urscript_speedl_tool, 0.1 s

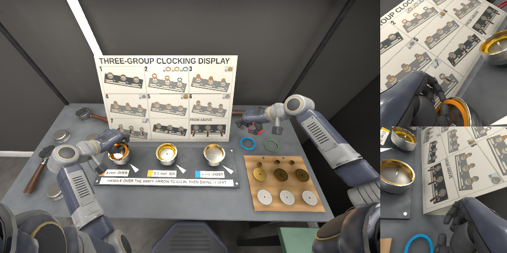R 247 582 412, 0 100 0, -85 0 53, 9, tips 17 30 106, 18 64 108, 6 43 74, -10 40 66, -21 39 59. L -281 602 351, 13 95 28, -49 30 -82, 0, tips 18 -35 106, 20 -53 108, 7 -45 63, -10 -43 56, -22 -42 51. Base. Head 0 53. Camera 660, 0 80 60, 100 0 0

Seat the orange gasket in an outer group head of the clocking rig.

speedl(in_tool([0.000, 0.000, 0.000, 0.00, 0.00, 0.00]), a=5) # right
rq_move(232) # right
set_thumb([0.000, 0.000, 0.000]) # right
set_index([0.000, 0.000, 0.000]) # right
set_middle([0.000, 0.000, 0.000]) # right
set_ring([0.000, 0.000, 0.000]) # right
set_little([0.000, 0.000, 0.000]) # right
speedl(in_tool([0.000, 0.000, 0.000, 0.00, 0.00, 0.00]), a=5) # left
rq_move(253) # left
set_thumb([0.000, 0.020, 0.005]) # left
set_index([-0.001, -0.025, 0.010]) # left
set_middle([0.000, 0.000, 0.000]) # left
set_ring([0.000, 0.000, 0.000]) # left
set_little([0.000, 0.000, 0.000]) # left
set_base([0.000, 0.000, 0.00])
set_head([0.00, 0.00])
